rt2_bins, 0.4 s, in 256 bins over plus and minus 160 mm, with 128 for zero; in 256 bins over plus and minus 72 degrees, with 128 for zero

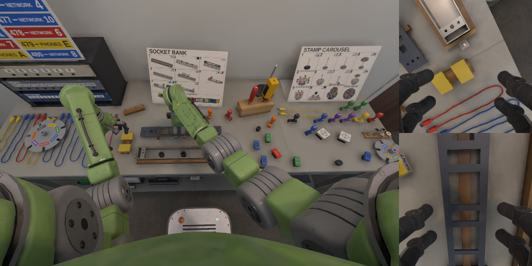R 551 89 48, 0 0 -100, -100 0 0, 76, tips 18 -46 147, 18 46 146, -18 46 146, -18 -45 146. L 437 354 170, 0 0 -100, -85 53 0, 75, tips 18 46 147, 18 -46 147, -18 -46 146, -18 46 147. Base. Camera 100 1 801, 49 -1 -87, -2 -100 0

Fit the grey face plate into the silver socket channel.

0 128 129 118 128 128 128 102 128 128 128 128 128 128 128 128 128 128 128 128 128 128 128 128 128 128 102 128 128 128 128 128 128 128 128 128 128 128 128 128 128 128
